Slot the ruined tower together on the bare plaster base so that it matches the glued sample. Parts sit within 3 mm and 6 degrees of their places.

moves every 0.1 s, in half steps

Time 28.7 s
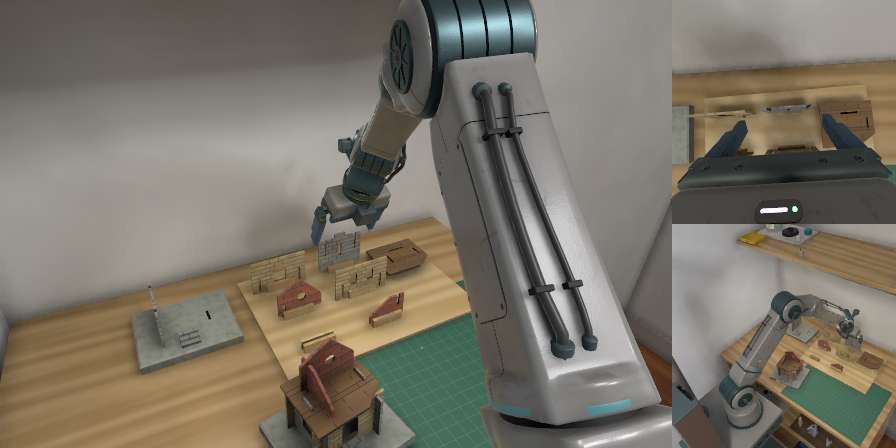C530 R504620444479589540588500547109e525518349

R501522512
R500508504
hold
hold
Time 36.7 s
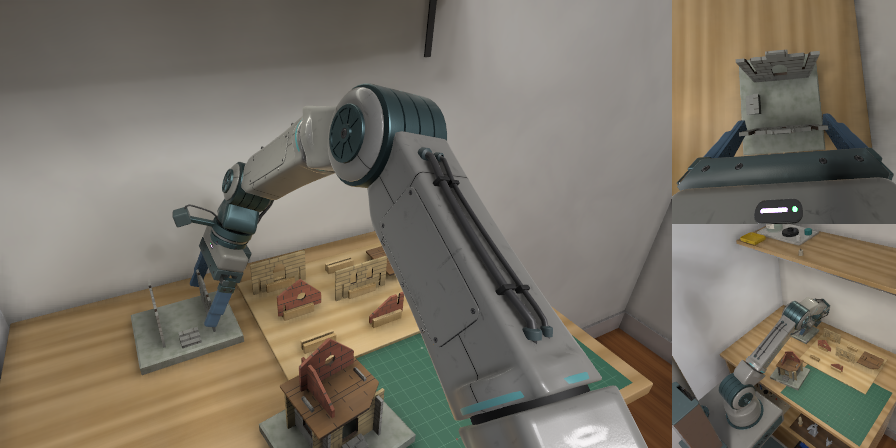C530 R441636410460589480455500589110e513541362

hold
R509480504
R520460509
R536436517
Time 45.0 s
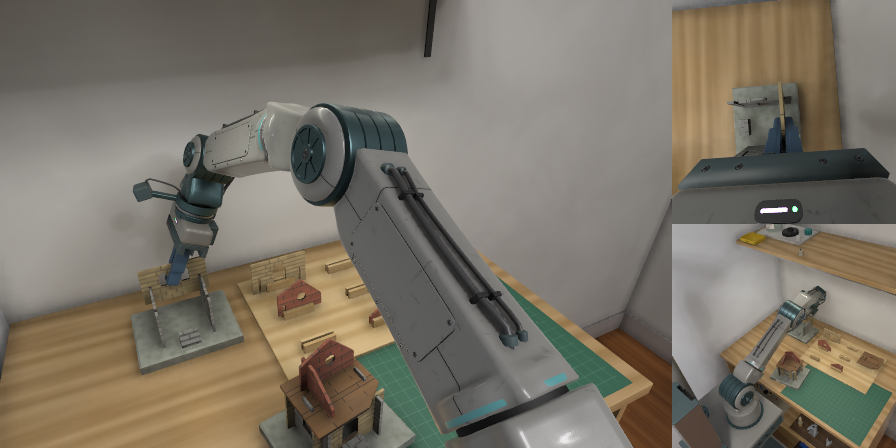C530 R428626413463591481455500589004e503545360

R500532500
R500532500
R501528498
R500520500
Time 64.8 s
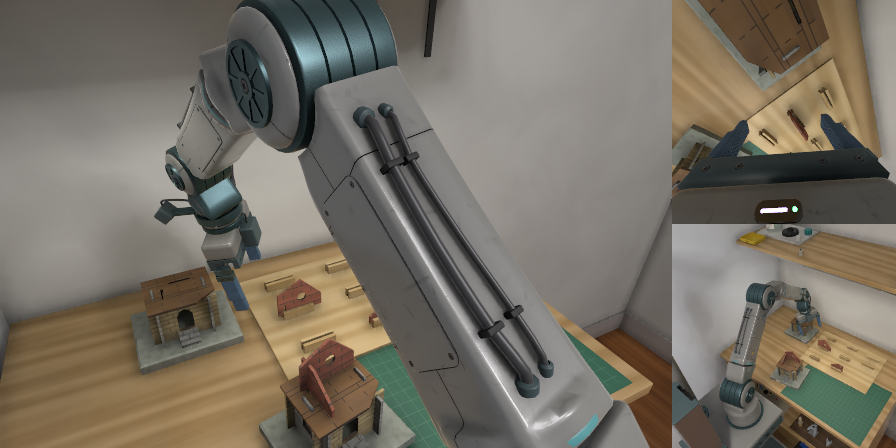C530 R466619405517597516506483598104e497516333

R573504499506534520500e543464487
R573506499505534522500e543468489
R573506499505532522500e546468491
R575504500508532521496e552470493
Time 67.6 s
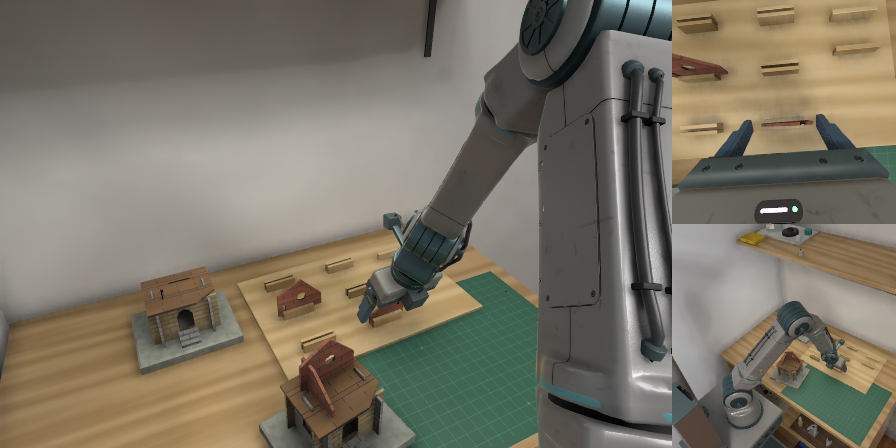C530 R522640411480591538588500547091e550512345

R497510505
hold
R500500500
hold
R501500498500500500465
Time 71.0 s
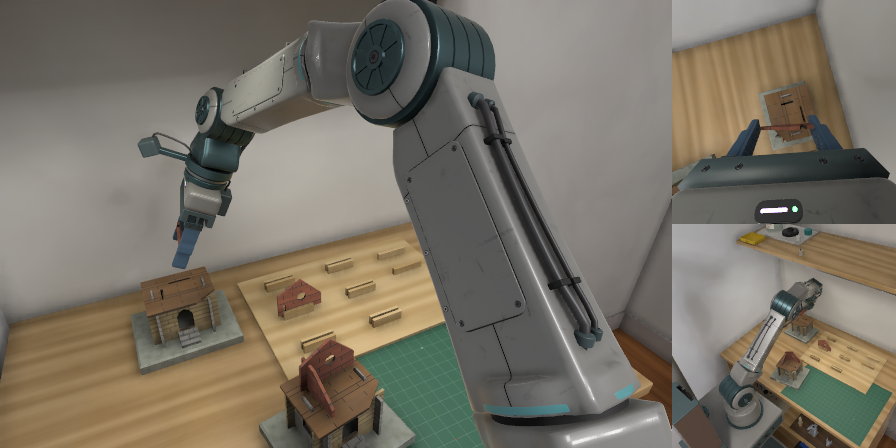C530 R436604403460590486469500595069e517521350

R435530494500468500500
R448556493500476500500
R470562497501486503500
R489546499
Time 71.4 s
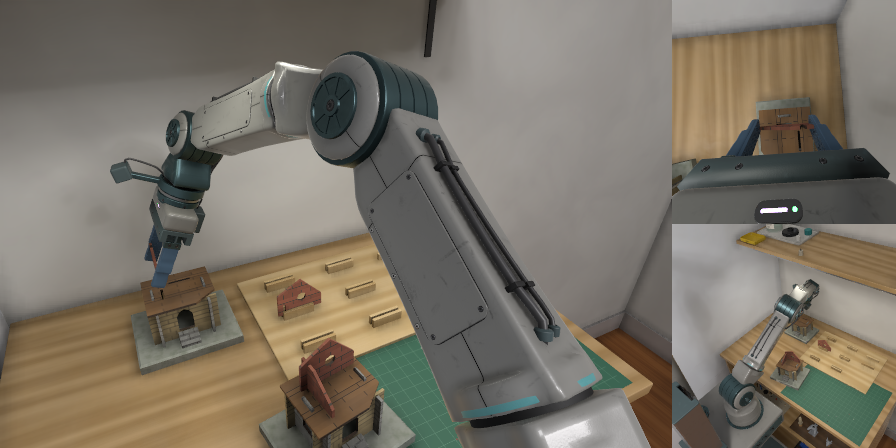C530 R426614402462590481455500589069e508533355

R500524500
R502508501500500500500
R500500500
hold
hold
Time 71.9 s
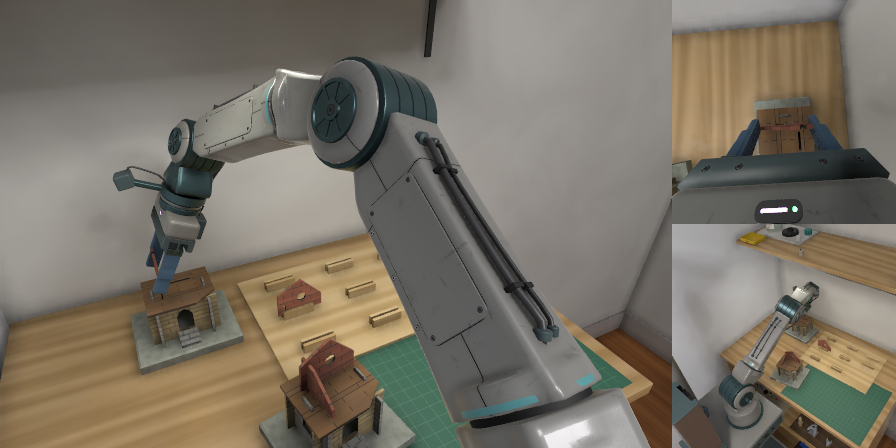C530 R426616402462590481455500589069e508534356

hold
R500512500
R500522500
R500526500
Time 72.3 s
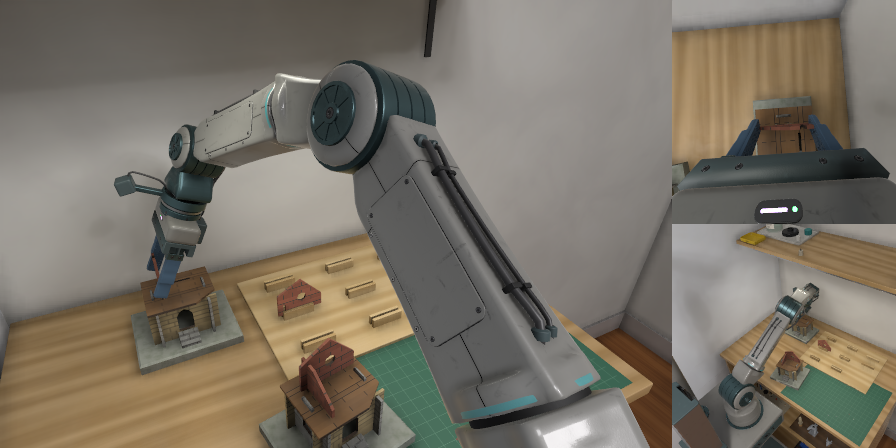C530 R426619402462590481455500589069e508535356

R500520500
R500514500
R500512500
R500508500
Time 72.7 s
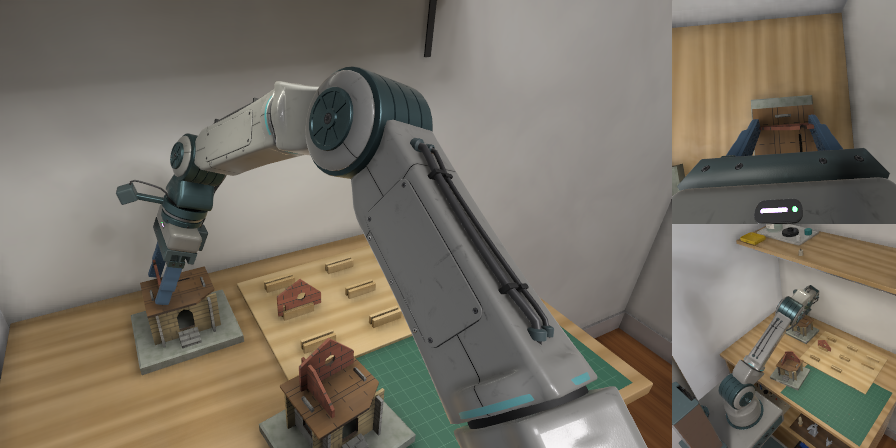C530 R426622402462590481455500589069e508536357

R500506500
hold
hold
hold
R501500498500500500522
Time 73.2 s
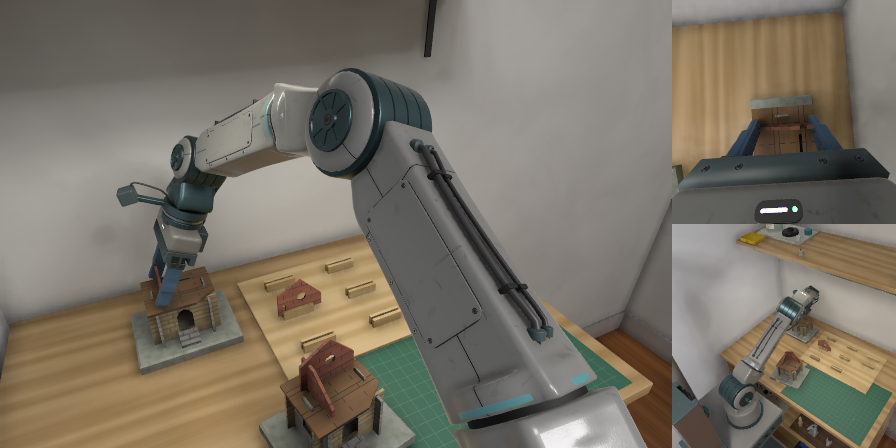C530 R426622402462590481455500589069e508537357

hold
hold
hold
hold
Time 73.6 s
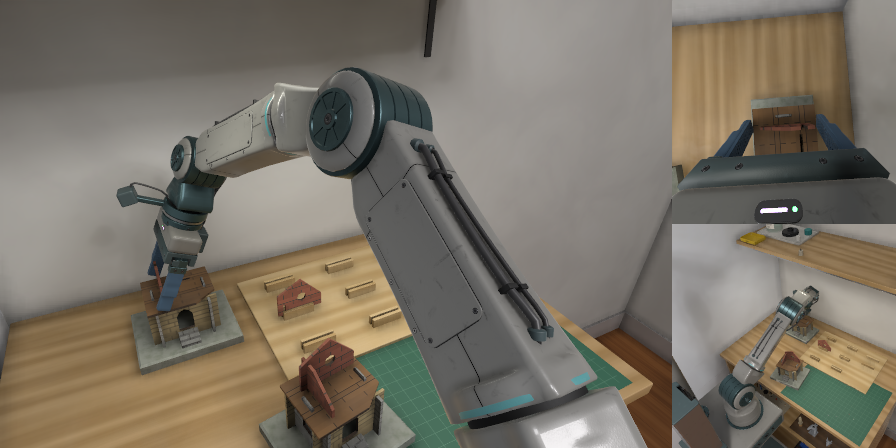C530 R426622402462590481455500589091e508537357

hold
hold
hold
hold
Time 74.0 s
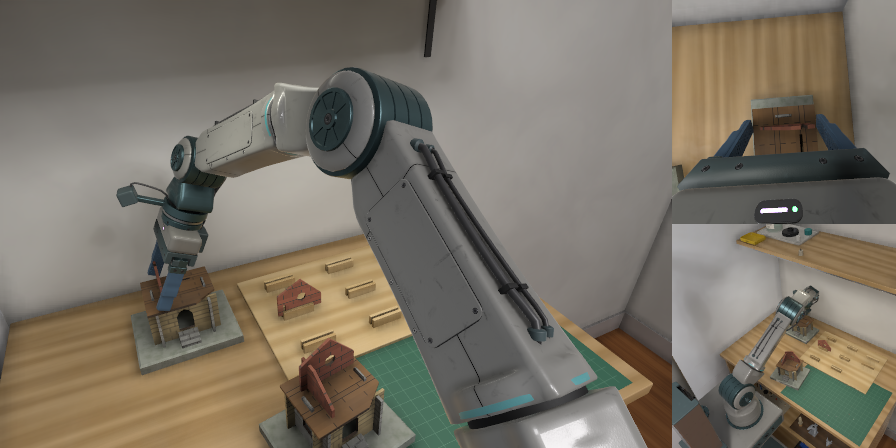C530 R426622402462590481455500589091e508537357

hold
hold
hold
hold
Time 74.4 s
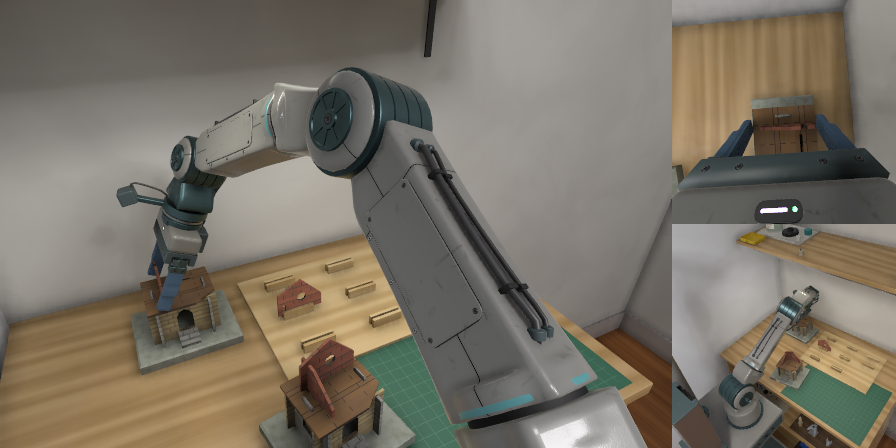C530 R426622402462590481455500589091e508537357

hold
R509480504
R520458509500502500500
R535436514500506500500
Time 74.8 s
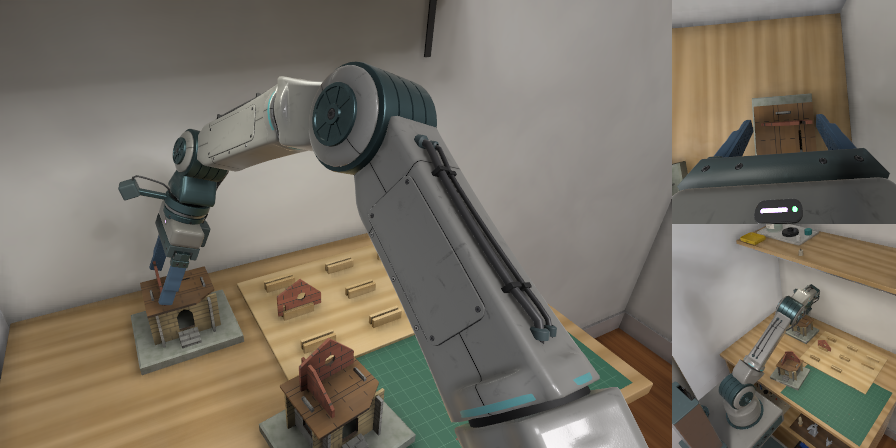C530 R428618403462590481455500589091e509534357

R546432515498512499500
R551452513500524500500
R552482507500534500503
R549502503500538500500
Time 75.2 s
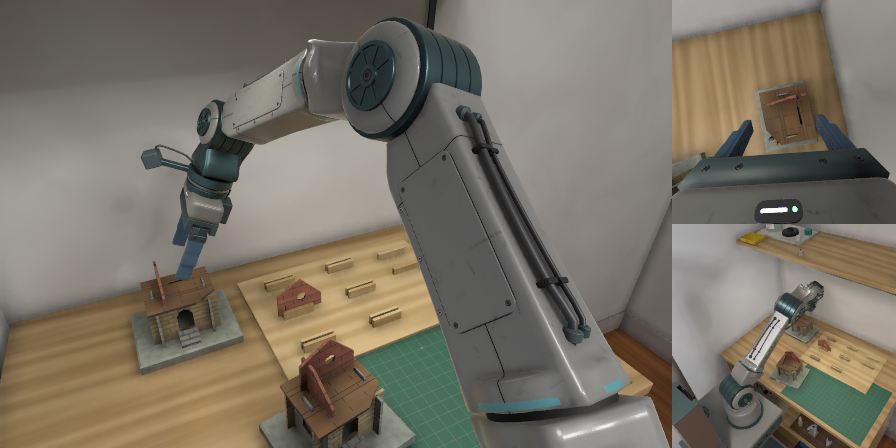C530 R438609405459590487470500595093e517524352

R547506502498538499500
R546508501498538499500
R546508501500538500503
R547510502500538500500
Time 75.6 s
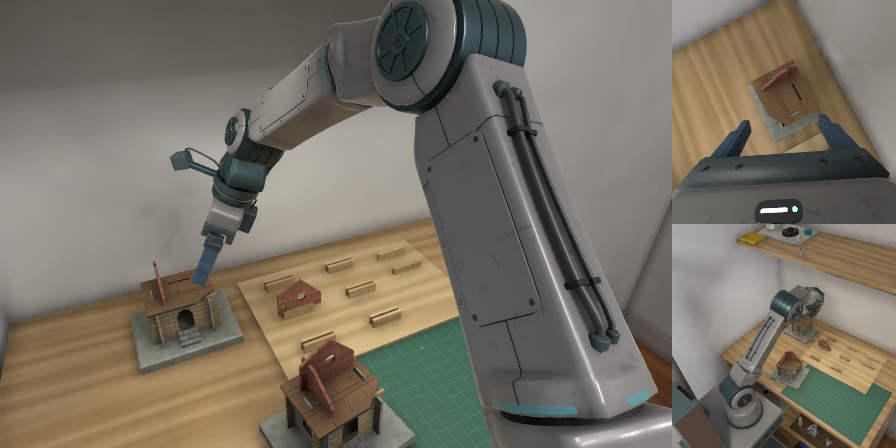C530 R447610406457590498497501600097e522517347

R546508501500538500500
R547508502501538498500
R547508502501538498503
R547508502500538500500
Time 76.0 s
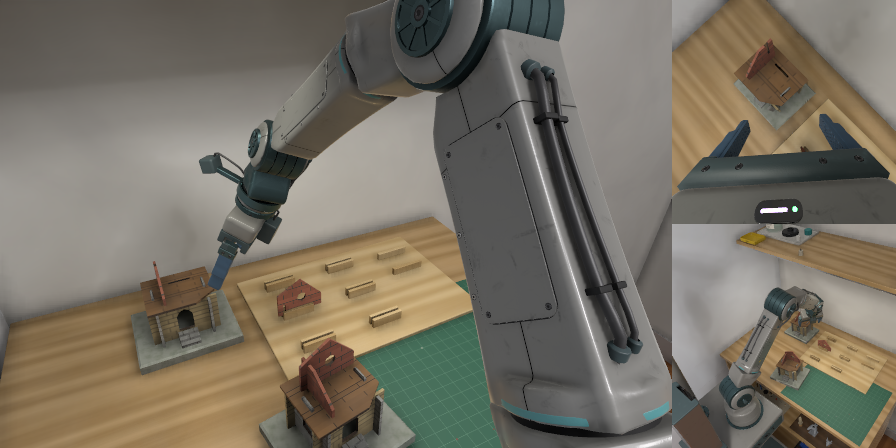C530 R457612406458590510524500597100e525511341

R547508502500538500500
R547510502498538499500
R547508502498536499500
R547508502500536500500
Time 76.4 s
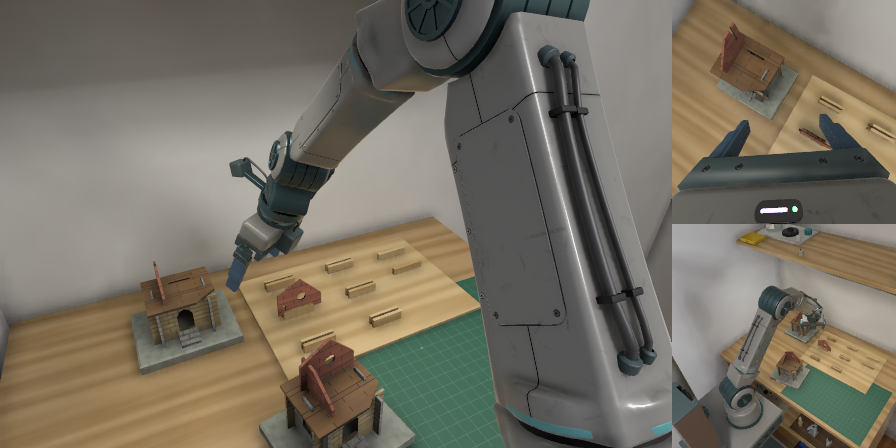C530 R467614407462590520549501587100e526507336

R548508500501538498504
R548510500501538498500
R548510500501538498500
R549512503500538500500
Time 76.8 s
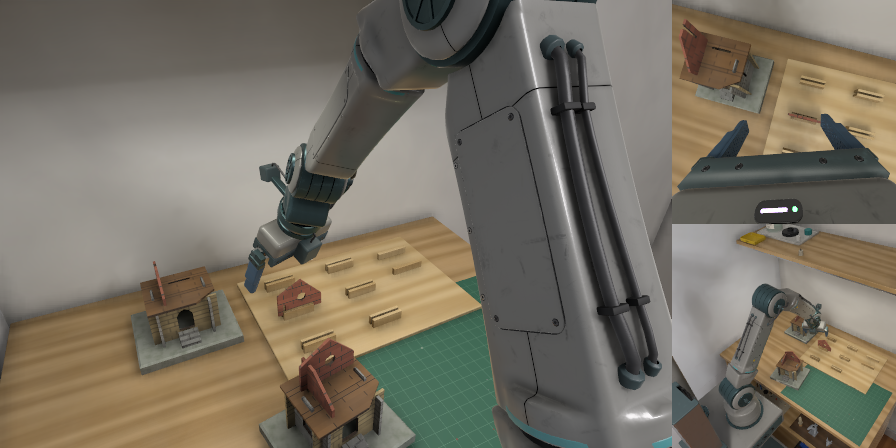C530 R477616407470591530571500571104e524504332

R547516504500538500500
R542530509498536499500
R533542513499532497503
R519546516501520498500
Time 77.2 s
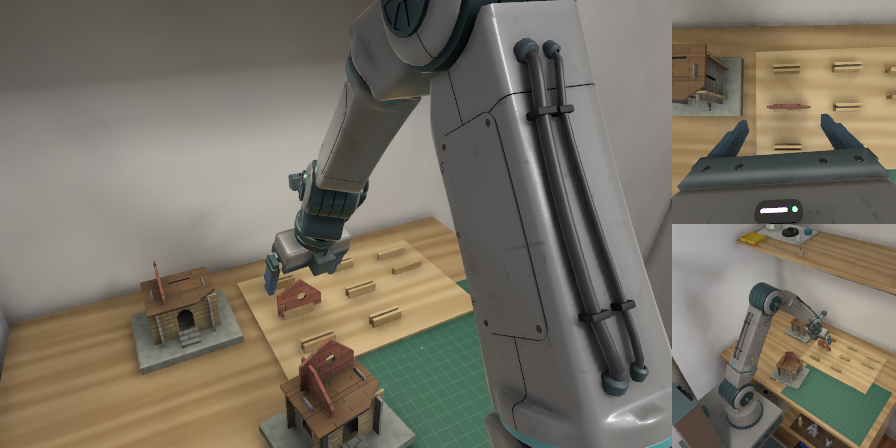C530 R486622408479591536587501550104e520505331

R504538515500510500500
R500522509
R498508504
hold
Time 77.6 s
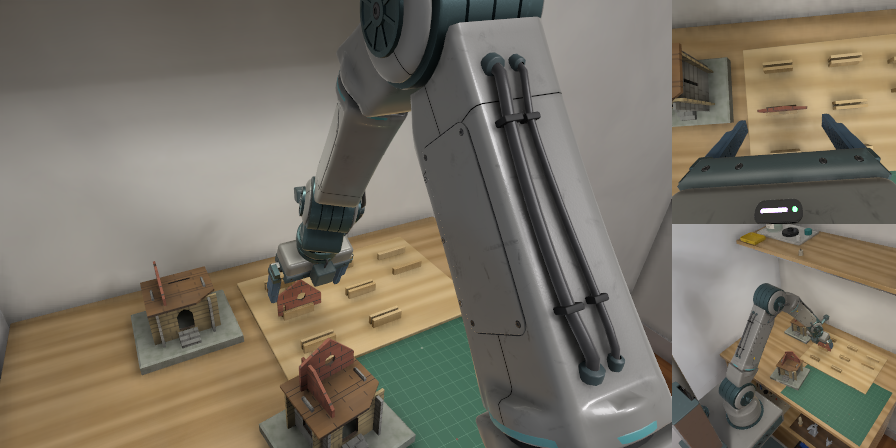C530 R486627411480591537589501546107e518508335

R500500500
hold
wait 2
R495524511
R488548521
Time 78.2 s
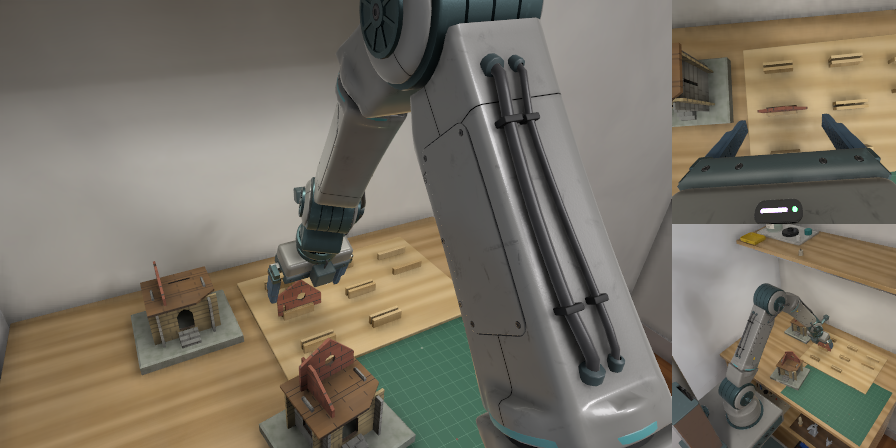C530 R486628411480591537589501546107e518509336

R486560525
R490550522502500501500
R493536514
R495524511
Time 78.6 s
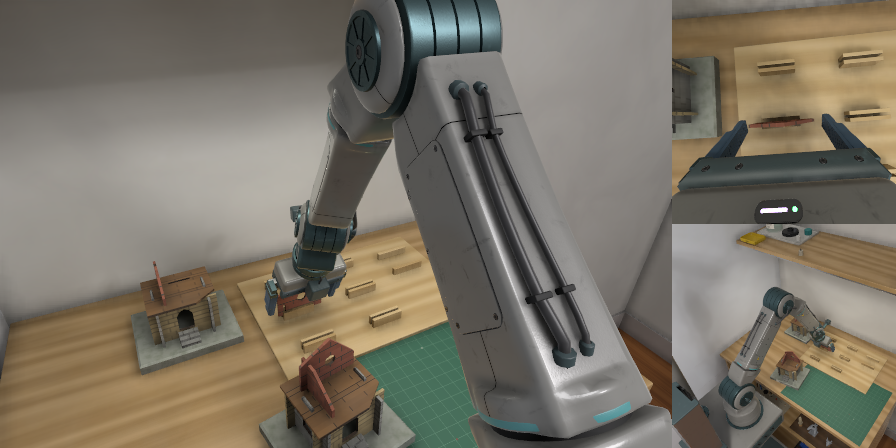C530 R484639416480591537589501546107e516516344

R496512505
hold
hold
R500500500500500500465
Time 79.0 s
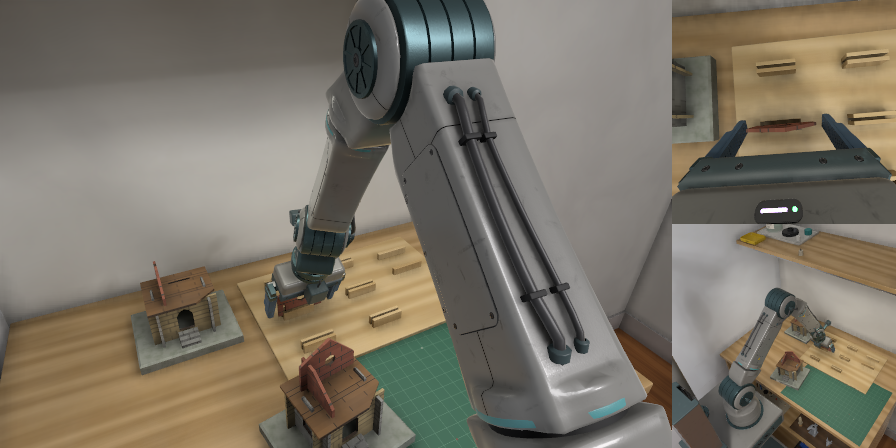C530 R483641416480591537589501546107e515518346

R500500500
hold
hold
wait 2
R500478500
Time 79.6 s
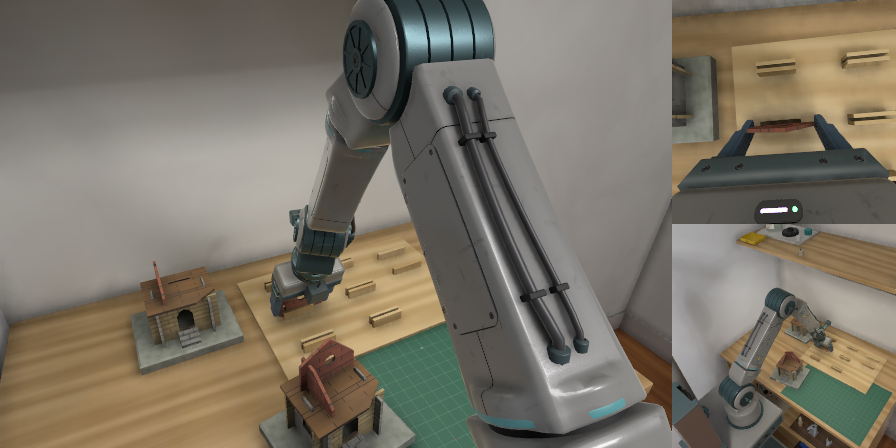C530 R483641416480591537589501546085e515518346

R498456499
R484434497
R464426496
R435430496
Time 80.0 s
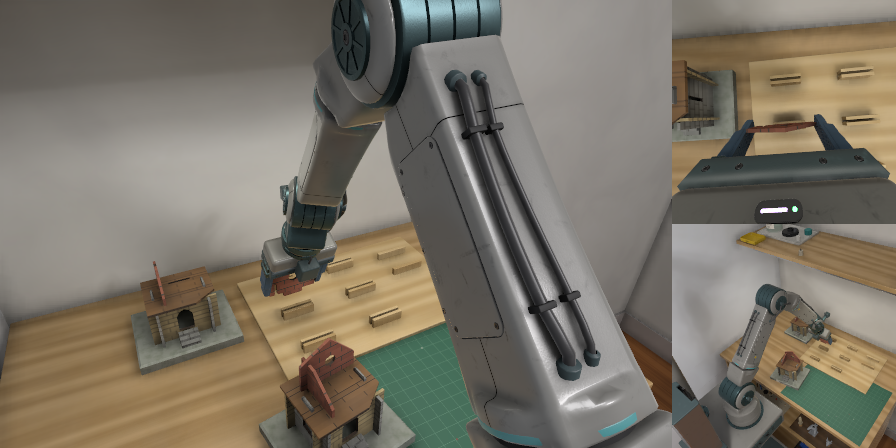C530 R478627416480591537589501546085e513512338

R417442494
R409452493e432500453
R409452493e434504456
R407452492500502500500e444508463
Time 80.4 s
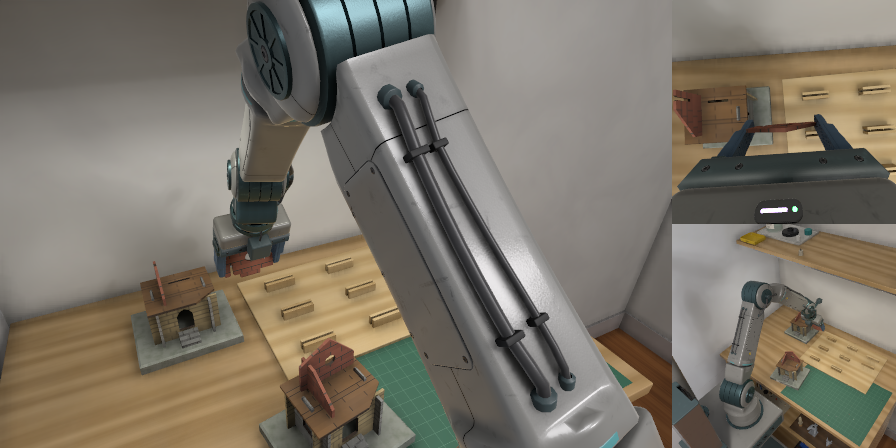C530 R459616414480591537589501546085e500511329

R409452493
R408452494
R409452493
R413458492
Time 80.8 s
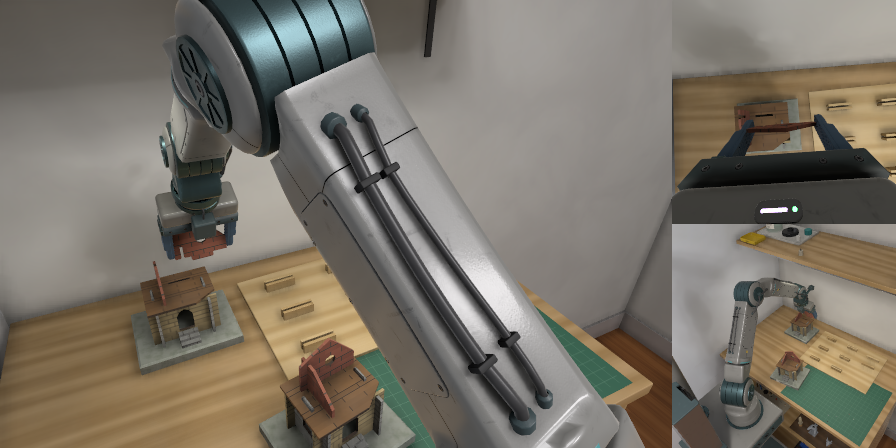C530 R441607413481591537589501545085e491514323

R421468494
R446494497
R474514499502502501500
R493518501
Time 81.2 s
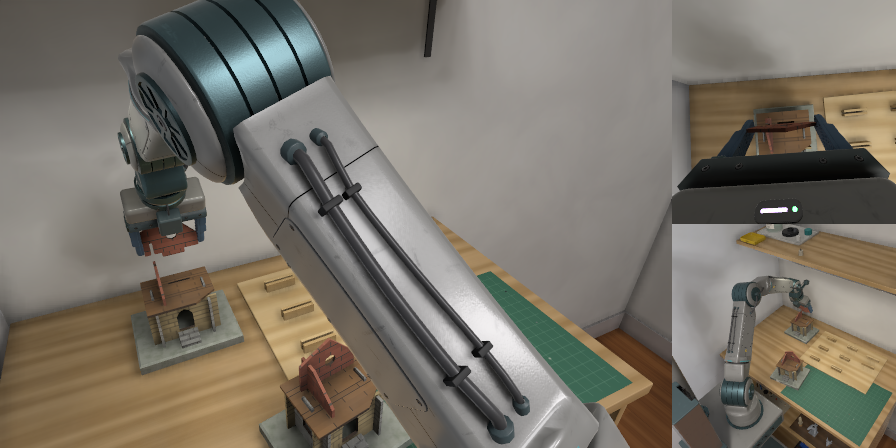C530 R431606412481591538590500545085e485518322

R500506500500500500500
R500500500
hold
R500502500
R500514500
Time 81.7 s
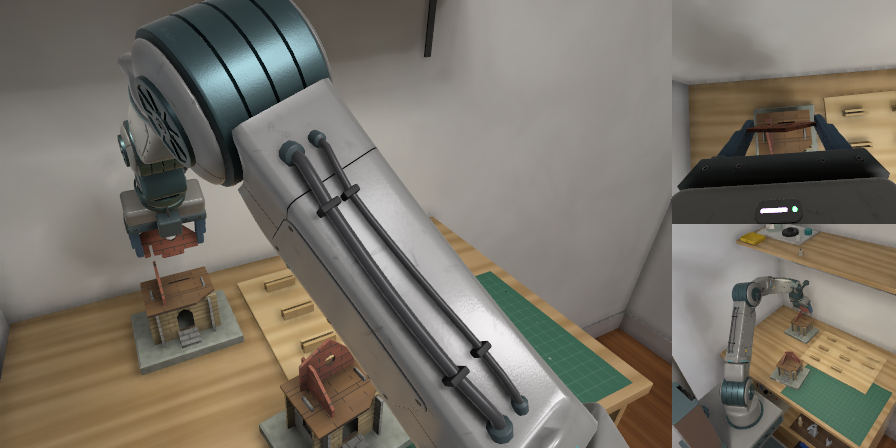C530 R431606412481591538589500545085e485518322

R502526501
R502534501
R500536500
R501536498
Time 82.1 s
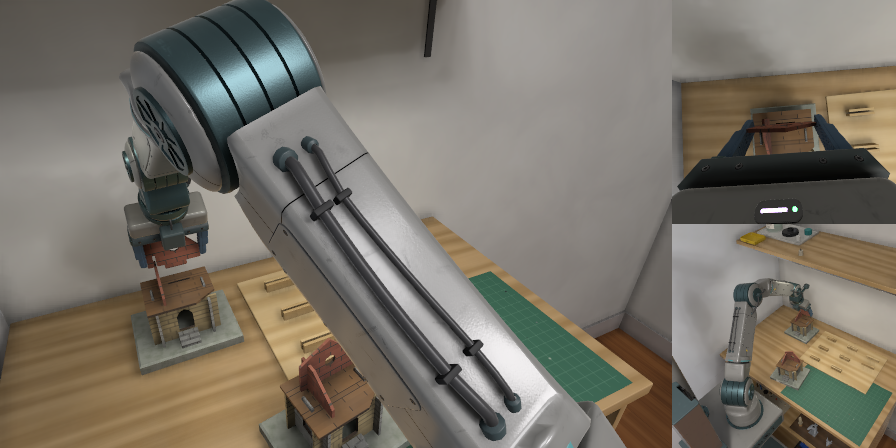C530 R431613412481591538589500545085e483520324

R501536498
R500530500
R500520500
R500514500
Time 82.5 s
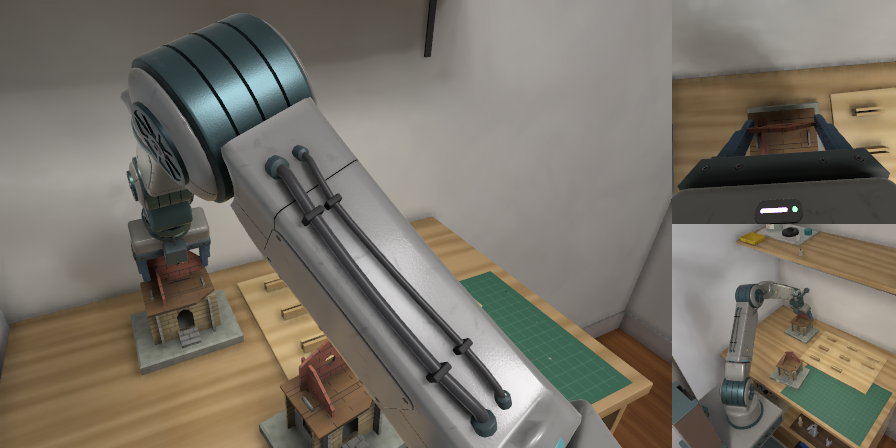C530 R431619412481591538589500545085e482523325

R500514500
R500514500
R500514500
hold
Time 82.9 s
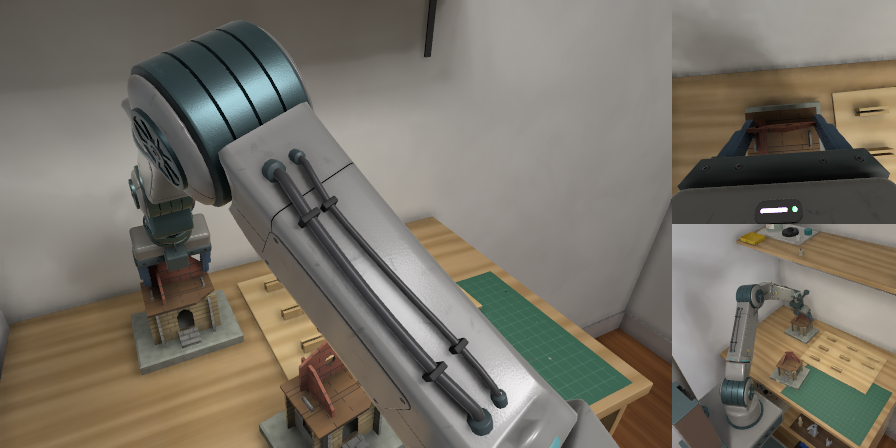C530 R431622412481591538589500545085e482524326

hold
hold
R500500500500500500522
hold
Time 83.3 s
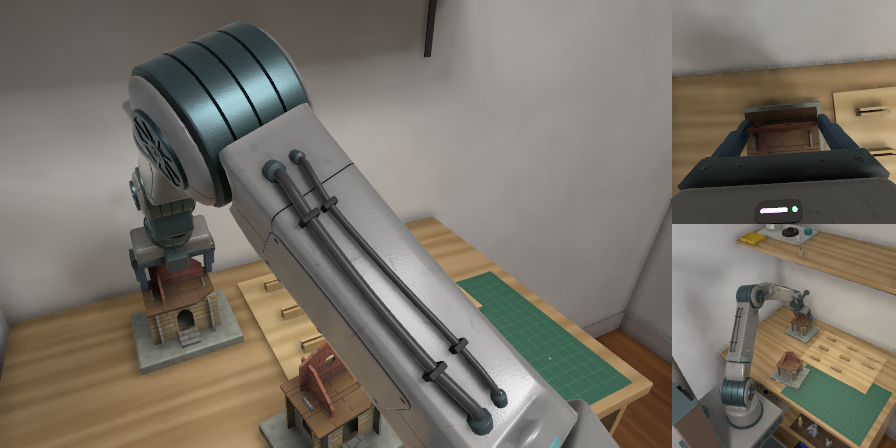C530 R431622412481591538589500545107e482524326

hold
hold
R500488500
R500466500
R503436499
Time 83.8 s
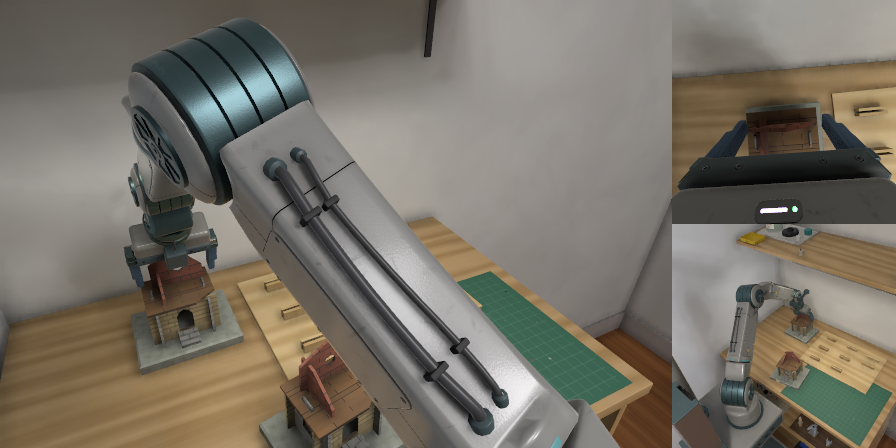C530 R431619412481591538589500545107e482523325

R504412495
R513404486
R525410470
R532430464500500500503
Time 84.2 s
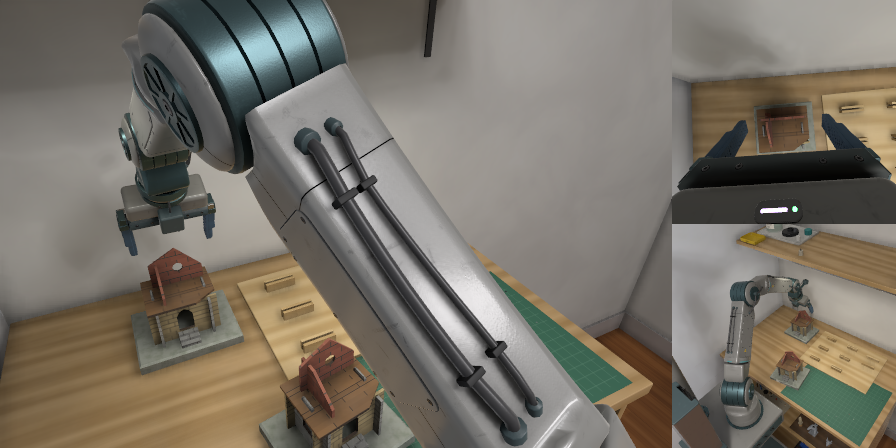C530 R433601409481591538589500545107e488513319

R528452469
R518476480
hold
R502498496
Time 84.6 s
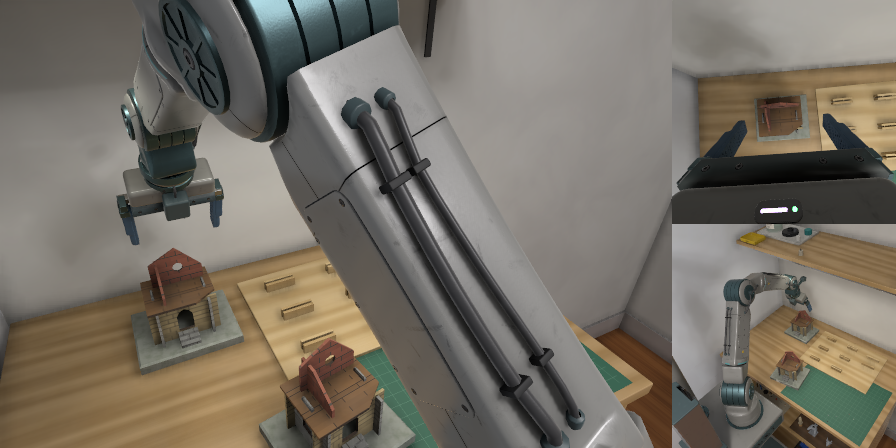C530 R438594404480590538589500545110e493508314

hold
hold
hold
hold
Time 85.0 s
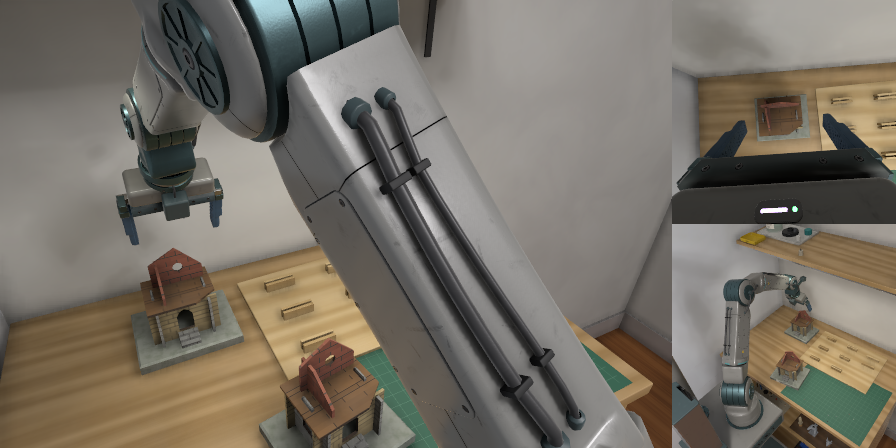C530 R438594404481591538589500545110e493508314

hold
hold
hold
hold
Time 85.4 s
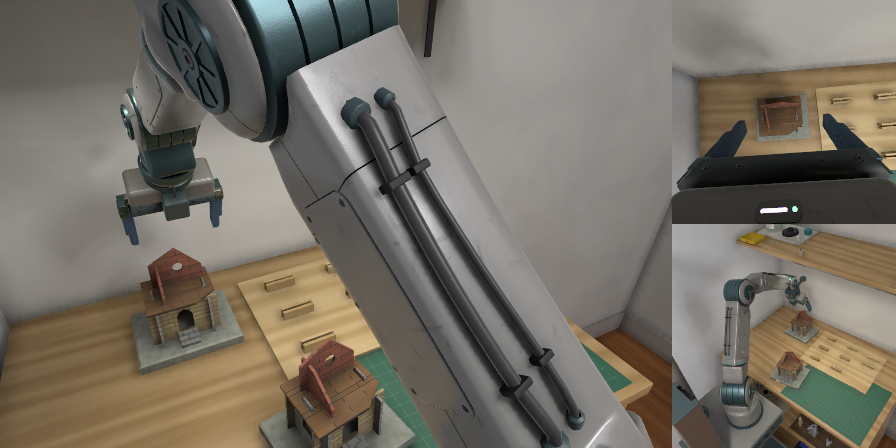C530 R438594404481591538589500545110e493508314

done
